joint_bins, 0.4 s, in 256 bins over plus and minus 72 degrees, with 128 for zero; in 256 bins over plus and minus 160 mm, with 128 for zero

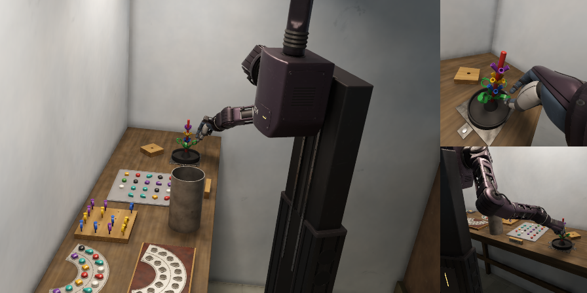R joints -55 21 40 107 -7 -39 103, 124 -556 952, 40 -19 -89, -7 -98 18, 5, tips 13 26 105, 13 52 105, 6 36 62, -8 34 56, -18 33 50. Torso joints 860. Base. Camera 683 1199 1740, -32 -86 -41, -95 31 10

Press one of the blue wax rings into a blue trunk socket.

118 125 134 145 140 132 100 18 128 128 128 128 128 128 128 128 128 128 128 128 128 128 128 129 128 128 128
